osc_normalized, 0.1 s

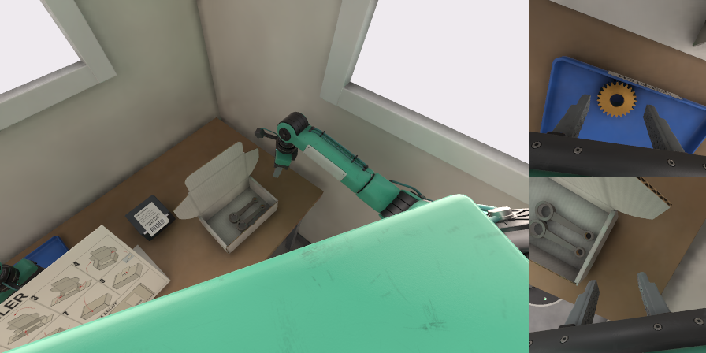R 570 -221 967, 8 16 -98, 91 -42 0, 51. L 452 611 847, 0 0 -100, -65 76 0, 70. Base. Camera 121 -21 1653, 52 -18 -84, -32 -95 0

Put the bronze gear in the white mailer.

[0.002, 0.000, -0.001, 0.000, 0.000, 0.000, 0.08, 0.000, 0.002, -0.046, 0.000, 0.000, 0.000, -0.28, 0.000, 0.000, 0.000]
